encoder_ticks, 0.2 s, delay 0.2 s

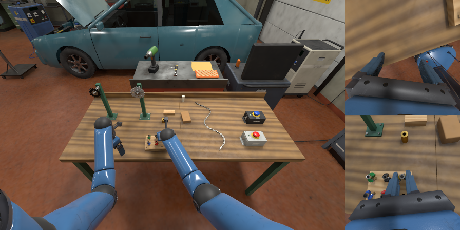R joints -32 32 60 -12 -53 -163, 673 117 69, 61 20 -77, 32 -95 1, 21. L joints 20 22 86 0 -106 133, 540 381 71, 2 1 -100, -46 -89 -2, 94. Torso joints 734. Camera 111 8 822, 70 7 -71, 10 -100 0
1680,2410,2727,1916,1443,194,21,2274,2296,3022,2049,841,3559,94,734

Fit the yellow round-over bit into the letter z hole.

1680,2412,2712,1914,1457,198,0,2274,2296,3022,2049,841,3560,94,734
